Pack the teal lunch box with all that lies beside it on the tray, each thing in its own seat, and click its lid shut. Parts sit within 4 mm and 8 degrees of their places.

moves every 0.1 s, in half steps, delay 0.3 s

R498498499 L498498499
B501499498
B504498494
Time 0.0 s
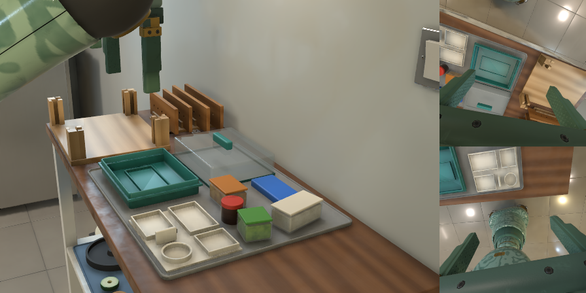C522 R469549427501600500557500418110e475508356 L433550503500600500443499582110e365512518

L501500498 B507496489
R503502499 B511494483
B514492477
B517490472
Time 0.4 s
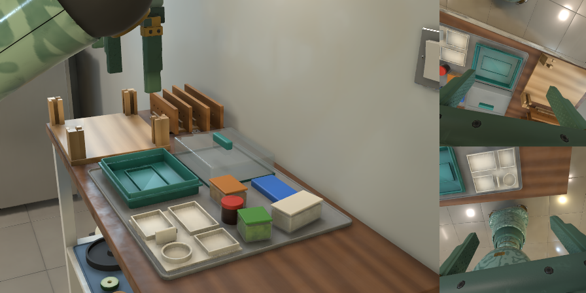C522 R470549426501600500556499417110e475508355 L435550502500600500444499583110e367512518

B519489469
B521488467
B522487465
B523487463
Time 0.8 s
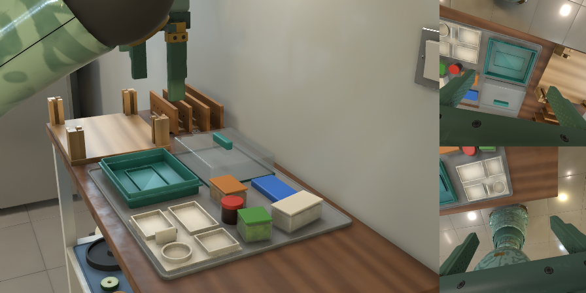C522 R480549418501600500550499413110e479508348 L451550496500600500450499587110e382512518

B522487463
B522487465
B520488467
B519489470
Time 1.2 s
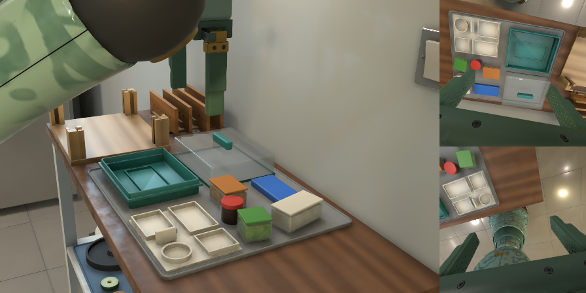C522 R493549405500600500540500408110e485508336 L473550486500600501460499592110e406512515

B516490474
B513492479
B510494483
B507497489
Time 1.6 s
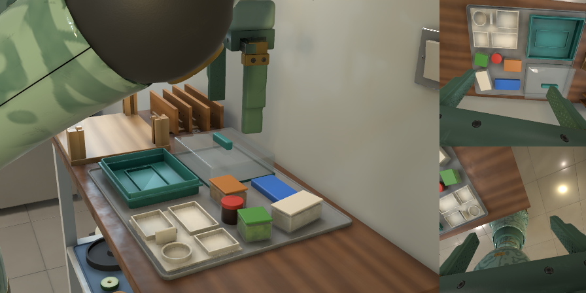C522 R504549392500600500531500405110e489508324 L492550475500600501469499595110e429512510

B503499495
hold
hold
hold
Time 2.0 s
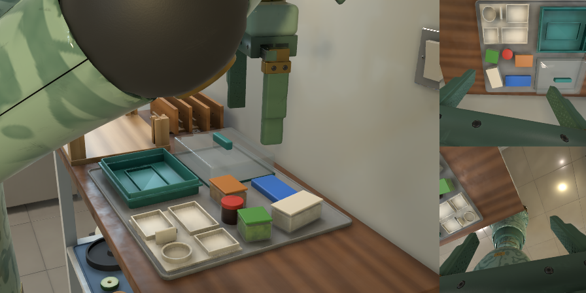C522 R508549386500600500526500404110e490508317 L500550469499600501473499596110e440512506

hold
hold
hold
L507518507500514500496
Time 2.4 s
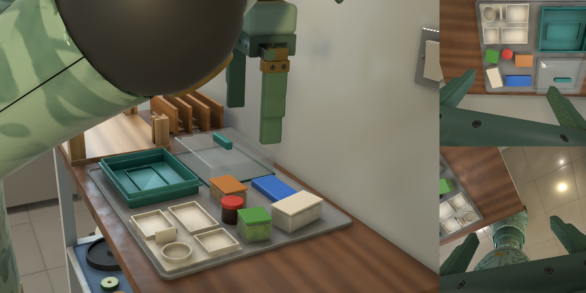C522 R508549386500600500526500404110e490508317 L500550469500600501473499596110e441512506

L519538515500526500492
L526550522500532500500
L528552523500536500496
L526552522498536499500
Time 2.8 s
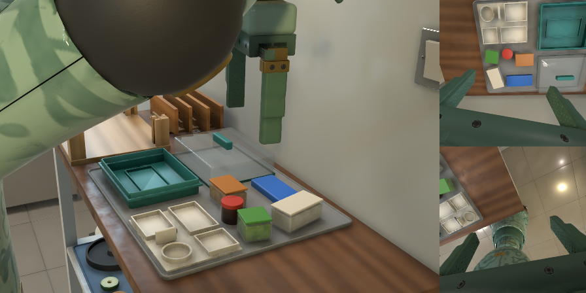C522 R508549386501600500526500404110e490508317 L501553470500600501480499598102e441514507

L527552520499536497496
L527552520501536498500
L526552522501536498496
L526552522500536500500
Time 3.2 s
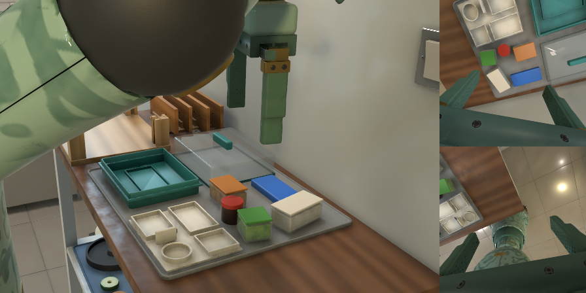C522 R508549386501600500526500404110e490508317 L507565475499600500507500600094e445524509

L526552522500536500496
L527552520501536498500
L527554520501536498496
L527552520499536497500
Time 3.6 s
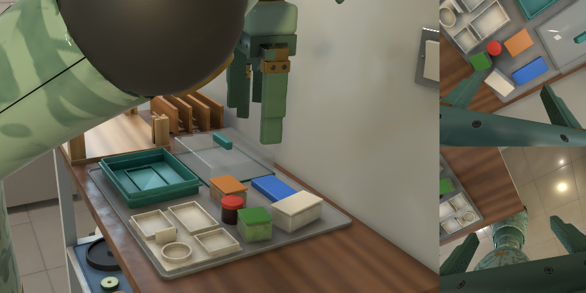C522 R508549386501600500526500404110e490508317 L513577480499600500534500594086e449535509

L527552520499536497496
L526552522501536498500
L526552522500536500495
L527552520500536500500
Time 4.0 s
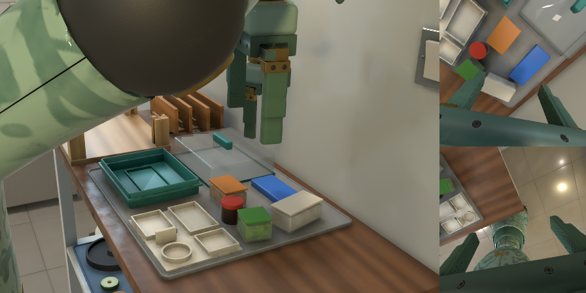C522 R508549386501600500526500404110e490508317 L520589485500600500559500581078e452545508

L527552520501536498497
L526546519501534496500
L522540517499530497500
L513522509501516498500
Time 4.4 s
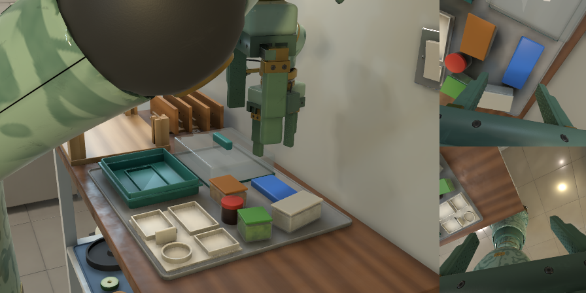C522 R508549386501600500526500404110e490508317 L526601490499600500579501561070e456554504

L504506501
hold
L497498501500500500500
hold
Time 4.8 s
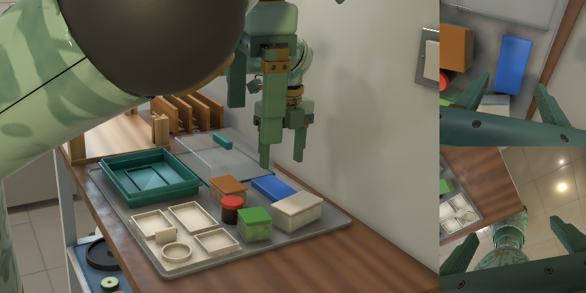C522 R508549386500600500526500404110e490508317 L529608492499600500588501547070e458560500

L498502499
L497518498
L492536497499498497500
L493550500
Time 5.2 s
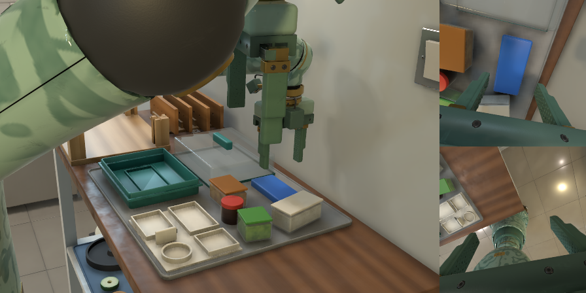C522 R508549386500600500526500404110e490508317 L529608492499600500588501547070e458560500

L497556501
L499548497
L499534497
L499518502
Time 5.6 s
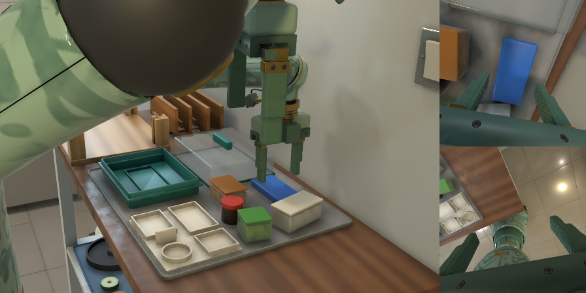C522 R508549386500600500526500404110e490508317 L528617492500600500588500548070e456564501

hold
hold
L498498499500500500460
L498498499500500500460
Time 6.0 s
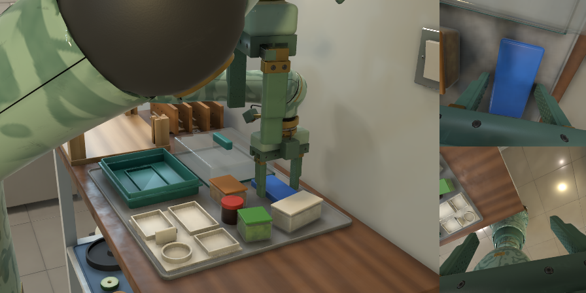C522 R508549386500600500526500404110e490508317 L528624492500600500588500548070e456568500

L500498500500500500460
L500498500500500500490
L500494500500500500490
L498474499500500500490
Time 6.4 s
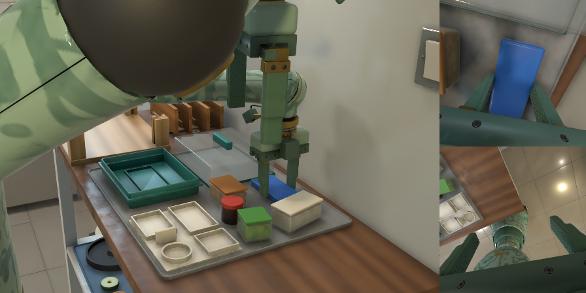C522 R508549386500600500526500404110e490508317 L528623492500600500588500548055e456568500

L498450499
L492424502
L481410504
L447428511
L414460518
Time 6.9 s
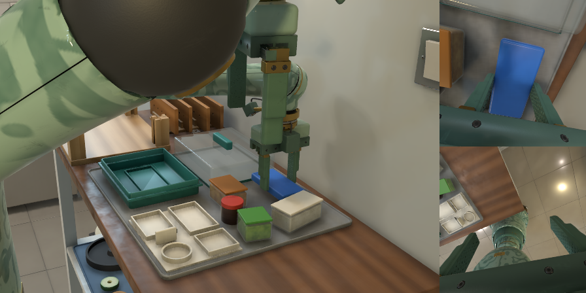C522 R508549386500600500526500404110e490508317 L528618492501600500588500548055e456566501

L396488523
L391504524
L392510522
L392510522
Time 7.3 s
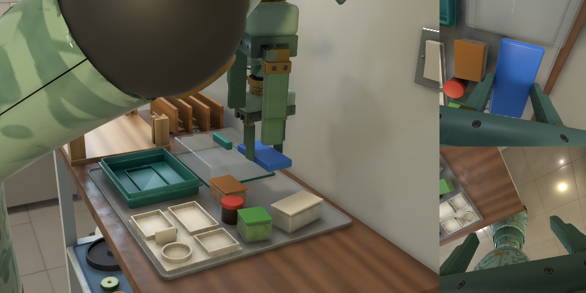C522 R508549386500600500526500404110e490508317 L518604495502600500588498548055e448560512

L392510522
L392510522
L394510523
L394514523
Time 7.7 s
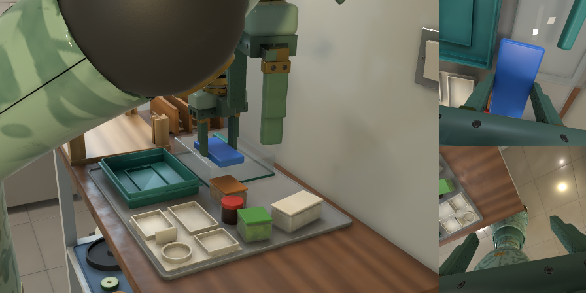C522 R508549386500600500526500404110e490508317 L495605500502600500588499548055e427560525

L398526521
L409540519
L442546512
L472546506
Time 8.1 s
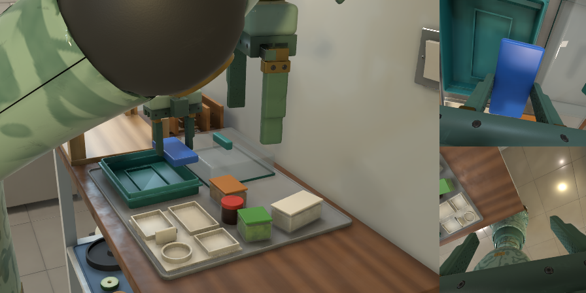C522 R508549386500600500526500404110e490508317 L472607505501600500588499548055e404557532

L492530502
hold
L498500499500500500460
L498500499500500500460
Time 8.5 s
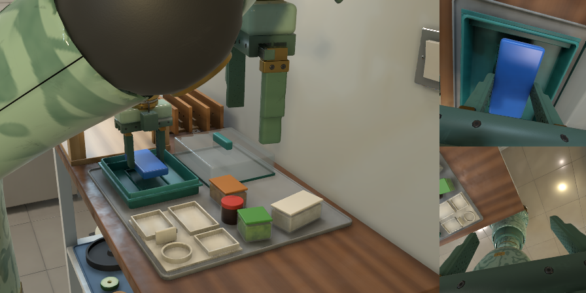C522 R508549386500600500526500404110e490508317 L459617508501600500588500547055e391555532

L500500500500500500463
L500500500
hold
hold
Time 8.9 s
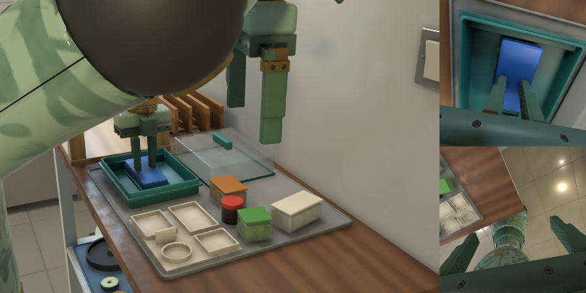C522 R508549386501600500526500404110e490508317 L458618508500600499588500548006e391556532

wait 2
L500498500507500504540
L500496500511500509540
L500496500510500507540
L500500500503500502533
L498510499
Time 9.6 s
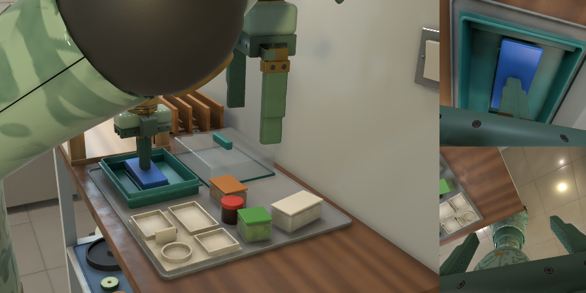C522 R508549386501600500526500404110e490508317 L458618508499600501588500547006e392556532

L498520499
hold
L498504499
hold
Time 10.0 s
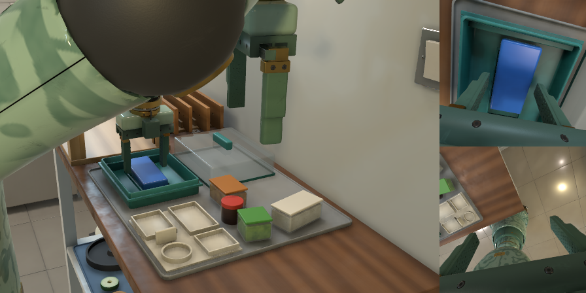C522 R508549386501600500526500404110e490508317 L458619508496600505588501548070e394557532

L500500500500500500460
L500498500500500500460
L500498500500500500460
L500498500500500500490
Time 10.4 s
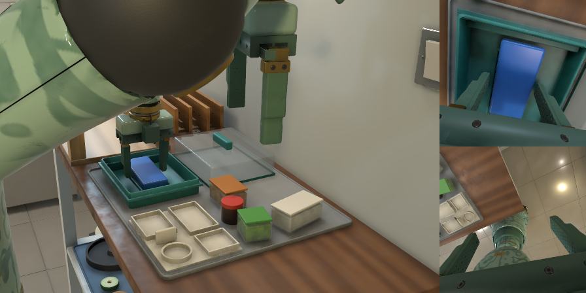C522 R508549386500600500526500404110e490508317 L458621508496600505588501548070e394558532

L498494499500500500490
L498488499500500500490
L498486499498500499500
L498488499493500496500
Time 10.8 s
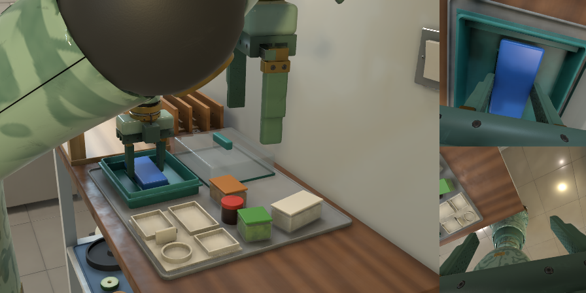C522 R508549386500600500526500404110e490508317 L458621508496600505588501548055e394558532

L498492499493498493500
L499494497494498494500
L501496498497500498500
L500498500
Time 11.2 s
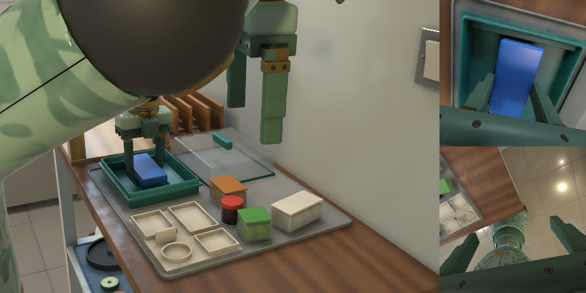C522 R508549386500600500526500404110e490508317 L458619508498600502588501548055e393557532

hold
hold
hold
hold
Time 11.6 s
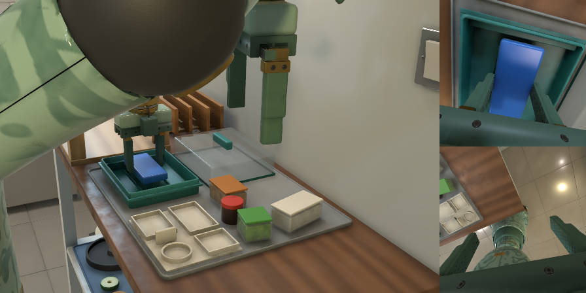C522 R508549386500600500526500404110e490508317 L458618508499600500588501548055e391556532

L509498482
L516500468
L513504477
L503506492
L498508499
L498510499
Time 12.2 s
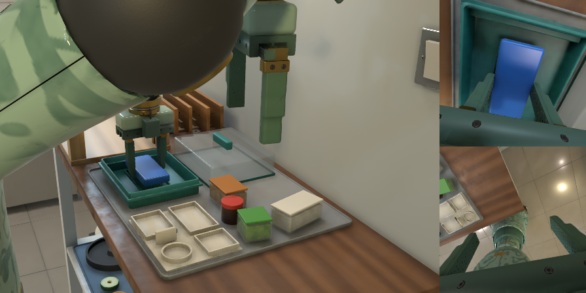C522 R508549386501600500526500404110e490508317 L460618504499600500588500548055e394557532

L501510498
L500510500
hold
hold
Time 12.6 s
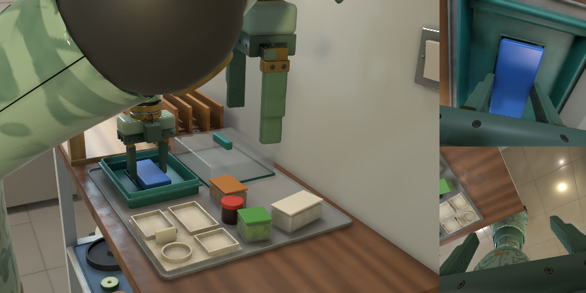C522 R508549386501600500526500404110e490508317 L461620504500600500588501548055e395558532

L500500500
hold
L500500500500500500510
L498498499500500500508
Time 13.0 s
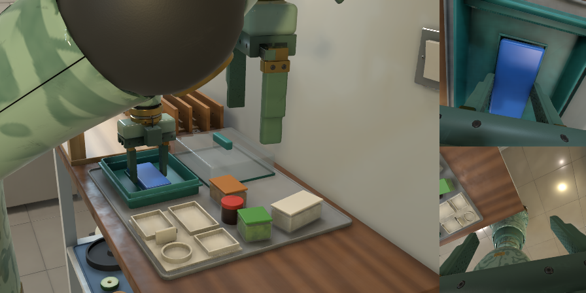C522 R508549386500600500526500404110e490508317 L461622504500600500588500548055e395559532

hold
L500494500
L500490500
L499472497
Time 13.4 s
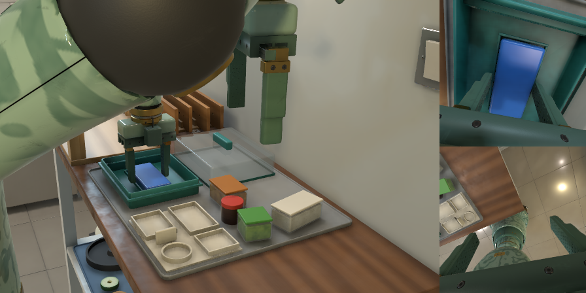C522 R508549386500600500526500404110e490508317 L461622503499600499588501548063e395559532

L500454493
L505458477500506500500
L509470461500512500495
L511484462500522500500
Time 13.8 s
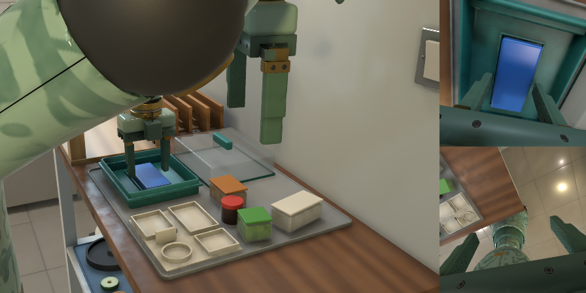C522 R508549386500600500526500404110e490508317 L461618503500600500588501548063e395558532

L509492468500532500497
L506494468500536500500
L508494467500538500496
L509494461500538500500
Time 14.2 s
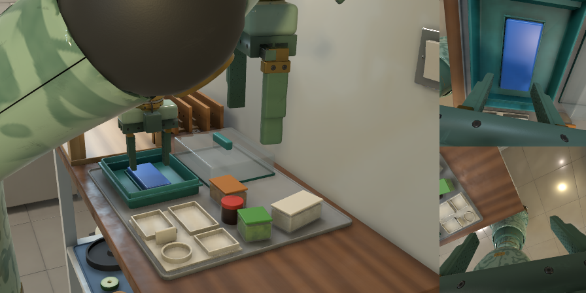C522 R508549386500600500526500404110e490508317 L463612496500600500593501536055e400558532

L511494454500536500497
L512496453500536500500
L512496453501536498496
L512494453499536497500
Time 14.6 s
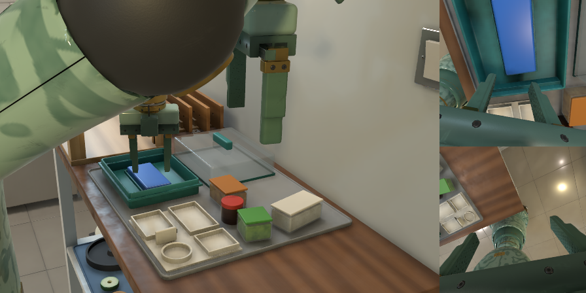C522 R508549386500600500526500404110e490508317 L465611488499600500600501508048e406561531

L511494450498538499497
L511494450500538500500
L513494451500536500496
L512496453500536500500
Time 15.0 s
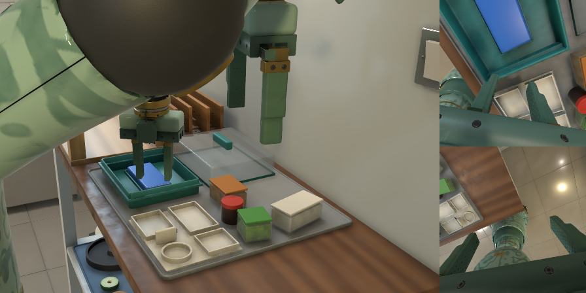C522 R508549386501600500526499404110e490508317 L468610478500600500598500480041e416563529

L512496453500536500497
L512494453500536500500
L512494453500536500496
L510494456498536499500
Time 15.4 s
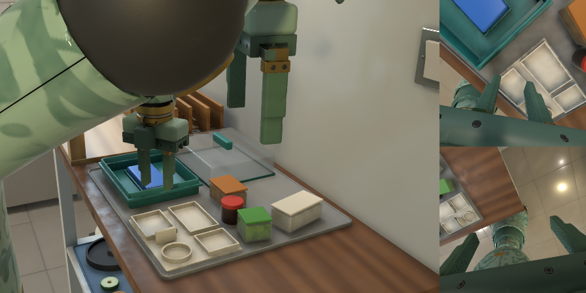C522 R508549386500600500526500404110e490508317 L471609467500600500589500453034e427565524

L508496462498536499496
L508498469500536500500
L506498473500536500500
L506498473498532499500
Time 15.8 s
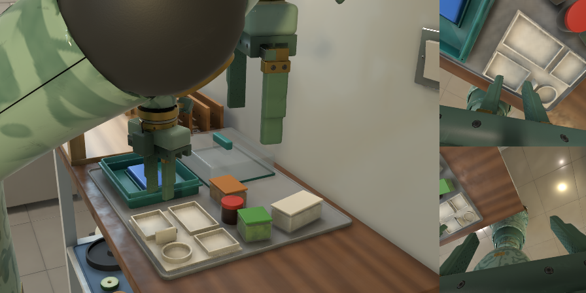C522 R508549386500600500526500404110e490508317 L473608457500600500572500431026e437567519

L507500471498526499500
L509504465500516500500
L508510462500506500497
L505506474
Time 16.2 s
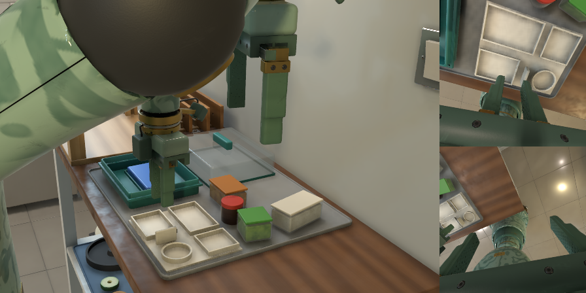C522 R508549386500600500526500404110e490508317 L475608451500600500552500415026e443568514

L501502491
hold
hold
hold
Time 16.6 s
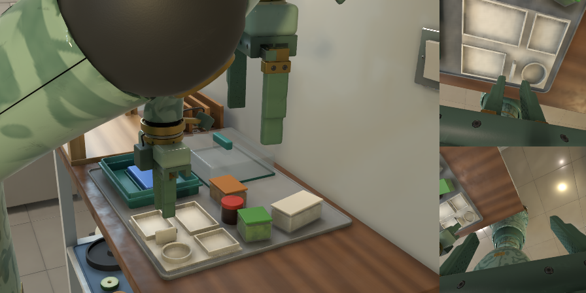C522 R508549386500600500526500404110e490508317 L476609444499600500548500412023e448570509

hold
L497514501
L497530501500498500500
L500540500e488542492
L500542500
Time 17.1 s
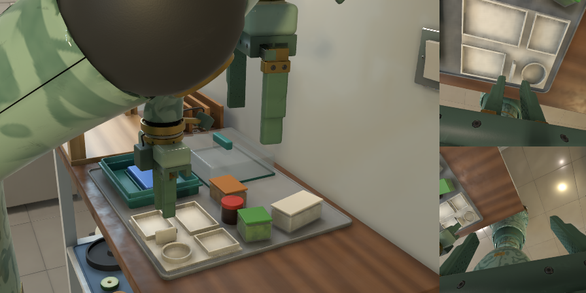C522 R508549386500600500526500404110e490508317 L476610444500600500548500412023e448570509

L498536499
L498524499
L500512500
L500504500
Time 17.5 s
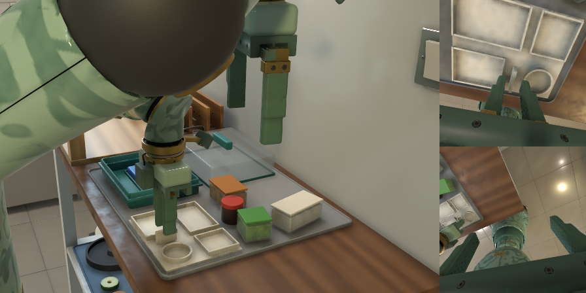C522 R508549386500600500526500404110e490508317 L476619445499600500549500413023e446578508

hold
L498498499500500500477
hold
hold
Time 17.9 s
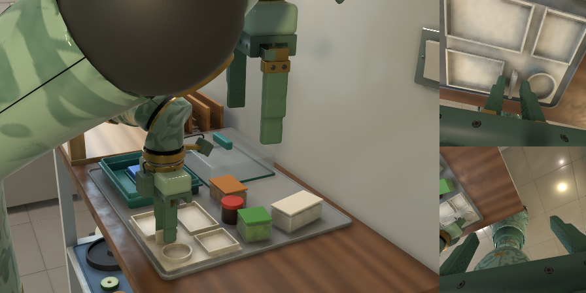C522 R508549386500600500526500404110e490508317 L476621445499600500549500413023e444580507

hold
L500496500
L500476500
L499452502
L498426506
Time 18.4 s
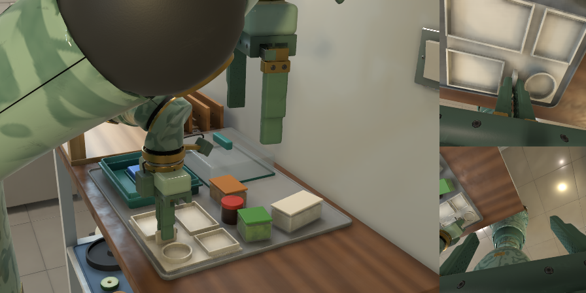C522 R508549386500600500526500404110e490508317 L476621445499600500549500413005e444580507

L495412518
L491430549
L488460583e443476551
L486486601
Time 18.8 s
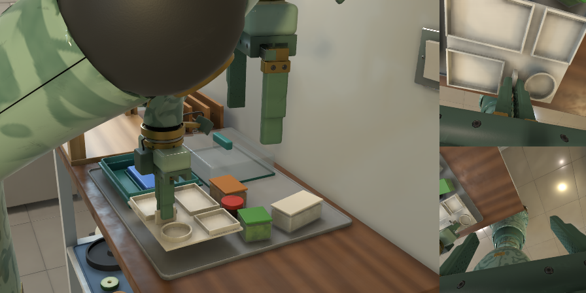C522 R508549386500600500526500404110e490508317 L476609446500600500549500413005e447572509

L487500604
L487506604503502499500
L487506604
L486506605
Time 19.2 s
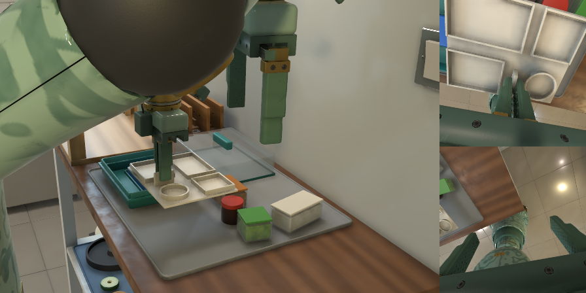C522 R508549386500600500526500404110e490508317 L474602464499600499549499413005e436565519

L486506601500500500500
L488506583
L492504559
L496500531
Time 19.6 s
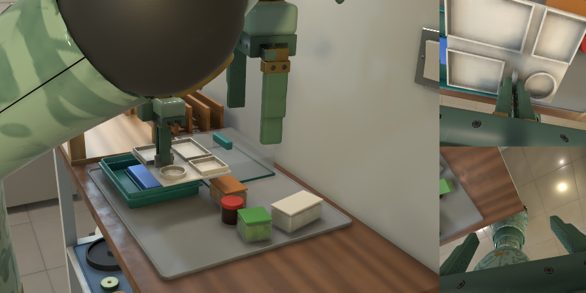C522 R508549386500600500526500404110e490508317 L471603487499600500548500412005e418565528

hold
hold
hold
hold
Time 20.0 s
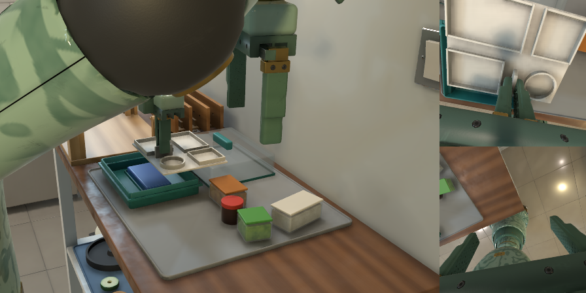C522 R508549386500600500526500404110e490508317 L470604498499600500548500412005e408563530

hold
L498498499
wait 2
L478500497
L456502498
L438508495
L430516494502500501500
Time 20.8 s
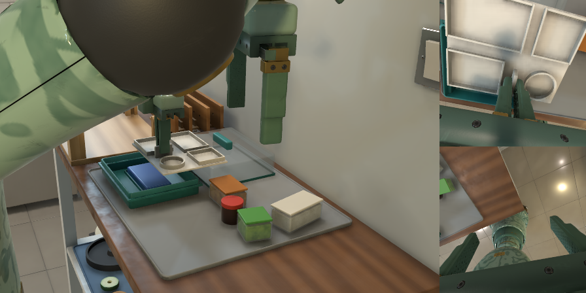C522 R508549386500600500526500404110e490508317 L470604498499600500548500412005e408563530

L447524496
L471528497
L487522498500498500500
L496512499
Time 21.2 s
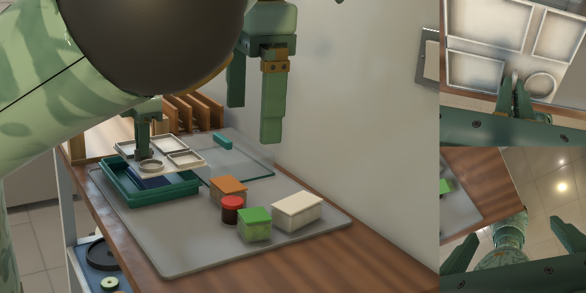C522 R508549386500600500526500404110e490508317 L458606497499600500548501412005e396559532

L498508499
L500508500
L500508500
L500510500
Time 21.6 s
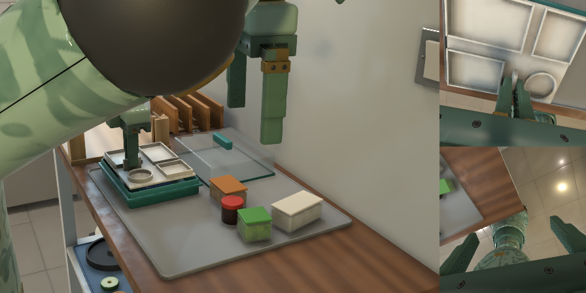C522 R508549386500600500526500404110e490508317 L454611497499600501548501412005e392558532

L498512499
L498510499
L500504500
L500500500
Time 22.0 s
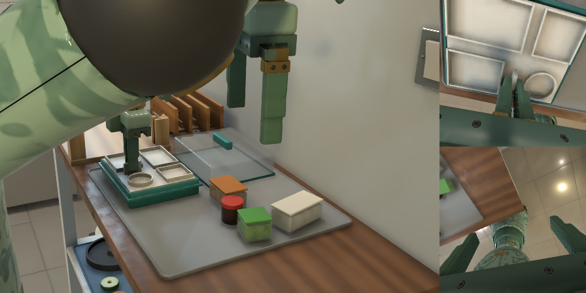C522 R508549386500600500526500404110e490508317 L454613497499600501548501412005e392559532

hold
hold
L500498500500500500510
L500496500500500500508
L500494500
